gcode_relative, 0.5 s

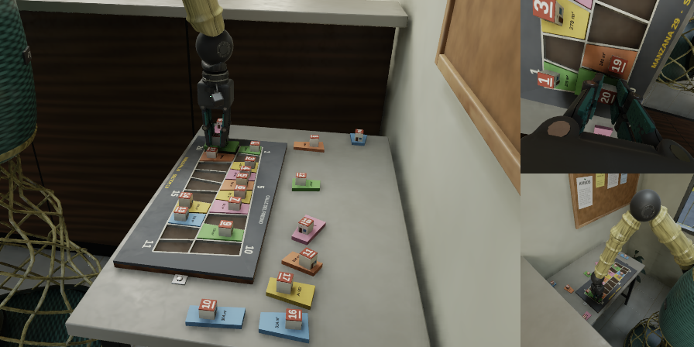R 611 -38 55, -1 0 -100, -92 38 1, 23. Base. Camera 457 -1090 541, 22 84 -49, 97 -24 1

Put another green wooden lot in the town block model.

G91 G1 X1.0 Y1.6 Z-11.8 A0.0 B0.0 C0.0 S0.3
